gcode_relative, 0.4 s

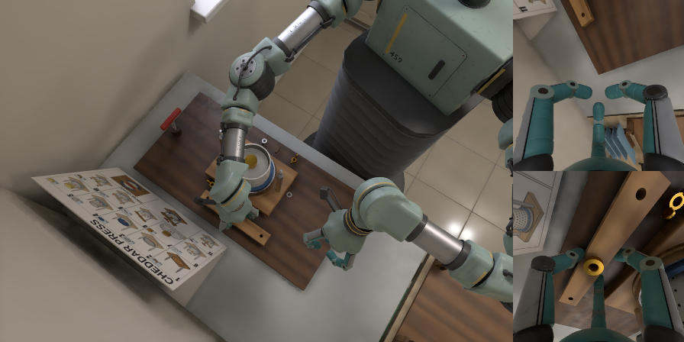R 603 -47 28, 0 0 -100, -96 -27 0, 48, tips 0 -32 148, 27 16 147, -27 17 147. L 510 179 201, 32 -3 -95, -90 -32 -29, 22, tips 0 19 132, 16 -9 132, -16 -9 132. Base. Camera 705 174 1031, -22 -27 -94, -78 63 0

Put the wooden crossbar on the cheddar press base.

T1 G91 G1 X0.0 Y0.0 Z0.0 A0.0 B0.0 C0.0 S5.3
T1 M100 (thumb) 0.0 13.0 -8.1
T1 M100 (index) -15.2 -11.1 -10.3
T1 M100 (middle) 15.9 -10.8 -10.3
T2 G91 G1 X0.0 Y0.0 Z0.0 A0.0 B0.0 C0.0 S22.3
